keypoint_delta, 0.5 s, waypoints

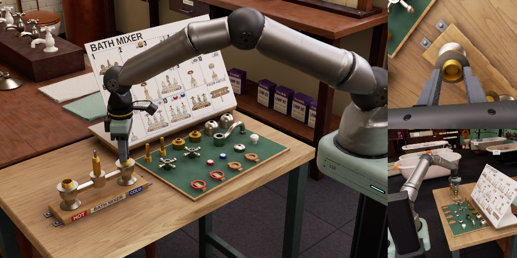R -205 749 1277, 0 100 0, -1 0 -100, 31. Base. Camera 1680, -1 47 89, 100 1 0

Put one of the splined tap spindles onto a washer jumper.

R521484530483500496483500505 B500500500
